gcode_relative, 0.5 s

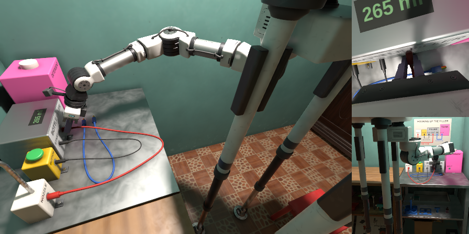R 419 701 56, -1 46 -89, 100 1 0, 16. Base. Camera -179 468 550, 71 -26 -65, -32 -95 4

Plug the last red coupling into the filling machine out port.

G91 G1 X-0.1 Y1.5 Z0.0 A0.0 B0.0 C0.0 S32.2
